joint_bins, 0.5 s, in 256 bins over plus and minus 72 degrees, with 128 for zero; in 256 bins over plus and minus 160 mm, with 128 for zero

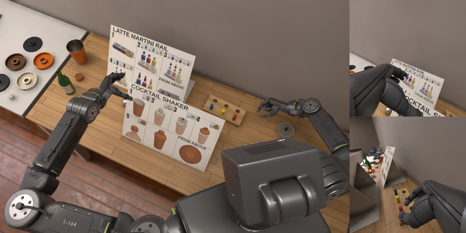R joints -16 47 6 85 108 -52 -21, 406 -357 170, -3 73 -68, 100 4 -1, 7, tips 13 25 103, 14 53 104, 5 36 61, -8 34 54, -18 33 49. L joints 72 60 -79 102 88 -28 55, 578 150 410, 1 -77 -64, -100 -1 0, 81, tips 13 10 103, 18 -89 104, 3 -90 105, -11 -90 102, -23 -88 86. Torso joints 920. Base. Camera 50 163 1243, 40 -14 -91, -34 -94 0

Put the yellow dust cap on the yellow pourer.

165 107 108 89 116 128 115 48 128 124 129 127 133 129 128 128 129 128 128 129 128 128 129 128 128 128 128 128 128 128 255 128 128 128 128 128 128 128 128 128 128 128 128 128 128 128 128 128 128 128
